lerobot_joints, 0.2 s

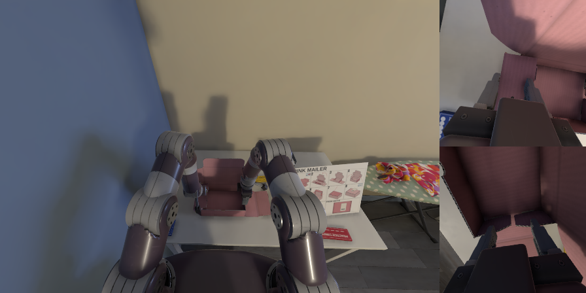R joints -9 47 20 94 0 18 -81, 455 -126 862, 2 0 -100, 100 -1 2, 67. L joints -12 52 3 125 12 -29 0, 468 123 888, 48 0 -88, 0 -100 0, 49. Torso joints 772. Base. Camera 22 3 1653, 73 1 -69, 2 -100 0
{"right_j1.pos": -8.9, "right_j2.pos": 47.4, "right_j3.pos": 20.4, "right_j4.pos": 93.5, "right_j5.pos": 0.2, "right_j6.pos": 17.5, "right_j7.pos": -80.7, "right_grip.pos": 72, "left_j1.pos": -12.5, "left_j2.pos": 52.1, "left_j3.pos": 3.0, "left_j4.pos": 125.3, "left_j5.pos": 12.3, "left_j6.pos": -29.1, "left_j7.pos": 0.3, "left_grip.pos": 52, "t1.pos": 771.9, "forward.pos": 0.0, "left.pos": 0.0, "turn_left.pos": 0.0}

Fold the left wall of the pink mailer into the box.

{"right_j1.pos": -8.8, "right_j2.pos": 48.6, "right_j3.pos": 20.5, "right_j4.pos": 92.6, "right_j5.pos": 0.4, "right_j6.pos": 17.7, "right_j7.pos": -81.0, "right_grip.pos": 73, "left_j1.pos": -15.7, "left_j2.pos": 54.8, "left_j3.pos": 3.3, "left_j4.pos": 122.6, "left_j5.pos": 14.8, "left_j6.pos": -29.3, "left_j7.pos": 1.2, "left_grip.pos": 68, "t1.pos": 771.2, "forward.pos": 0.0, "left.pos": 0.0, "turn_left.pos": 0.0}
